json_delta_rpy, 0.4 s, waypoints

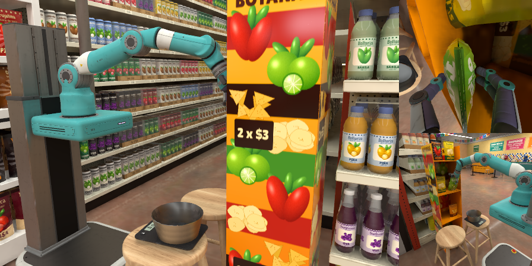R 719 112 909, 59 1 -81, 81 2 59, 50, tips 0 -40 122, 10 25 123, -10 25 123. Camera 1068 -825 1020, -47 86 -20, 88 48 -1

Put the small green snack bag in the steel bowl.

{"arm": {"position": {"x": 0.1, "y": -0.1, "z": 0.1}, "grip": 0.30, "thumb": {"thumb_x": 0.0, "thumb_y": 0.5, "thumb_z": 0.1}, "index": {"index_x": 0.0, "index_y": -7.6, "index_z": 0.0}, "middle": {"middle_x": 0.0, "middle_y": -8.9, "middle_z": 0.0}}}
